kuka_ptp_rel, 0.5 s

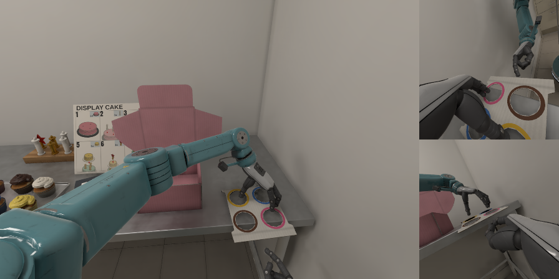R joints 33 11 -71 73 67 16 32, 459 139 795, 7 96 -26, 97 0 24, 0, tips 33 78 95, 29 110 121, 5 40 64. L joints 80 33 -69 51 103 -74 -67, 609 233 893, -1 5 -100, -20 98 5, 90, tips 15 6 125, 21 -99 126, 4 -99 125. Torso joints 284. Base. Head 39 28. Camera 148 58 1368, 69 56 -46, 63 -77 0

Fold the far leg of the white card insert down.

R: PTP_REL {A1 -2.40, A2 0.38, A3 5.17, A4 4.65, A5 4.25, A6 -4.98, A7 -7.60}
L: PTP_REL {A1 -3.62, A2 13.55, A3 -6.36, A4 30.82, A5 -29.38, A6 24.20, A7 65.97}
